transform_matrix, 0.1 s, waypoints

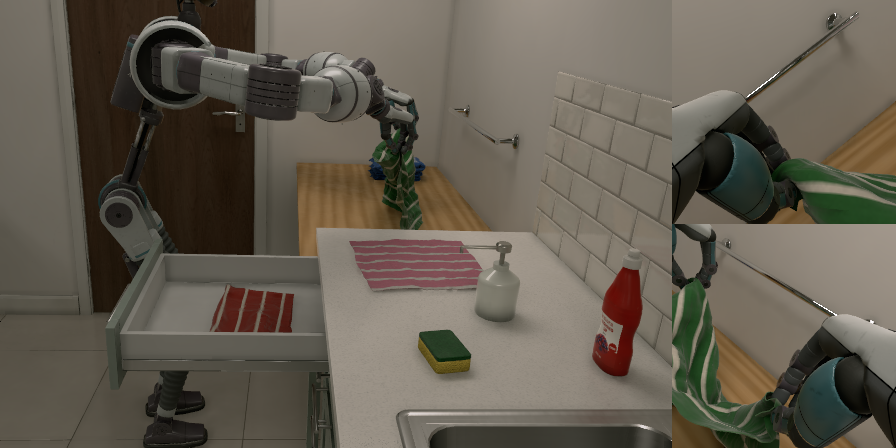R 705 -233 1088, 19 24 -95, 94 23 25, 0, tips 22 49 150, 30 69 153, 6 70 153. L 827 44 1089, 24 -10 -97, -89 38 -26, 0, tips 22 -50 151, 30 -70 154, 6 -68 153. Base. Camera 31 -2035 1503, 25 91 -33, 97 -25 5
right matrix: -0.281 0.940 0.194 0.705 0.943 0.232 0.241 -0.233 0.181 0.250 -0.951 1.088; gripper: 0.000; thumb: 0.022 0.049 0.150; index: 0.030 0.069 0.153; middle: 0.006 0.070 0.153
left matrix: -0.391 -0.889 0.238 0.827 -0.920 0.377 -0.104 0.044 0.003 -0.260 -0.966 1.089; gripper: 0.000; thumb: 0.022 -0.050 0.151; index: 0.030 -0.070 0.154; middle: 0.006 -0.068 0.153
base: 0.000 0.000 0.000

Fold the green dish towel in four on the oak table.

right matrix: -0.306 0.927 0.218 0.716 0.930 0.241 0.277 -0.223 0.204 0.287 -0.936 1.121; gripper: 0.001; thumb: 0.022 0.053 0.150; index: 0.030 0.065 0.152; middle: 0.006 0.071 0.153
left matrix: -0.394 -0.890 0.228 0.820 -0.919 0.381 -0.104 0.075 0.006 -0.250 -0.968 1.121; thumb: 0.023 -0.056 0.149; index: 0.029 -0.065 0.152; middle: 0.006 -0.068 0.152
base: -0.001 0.000 0.000
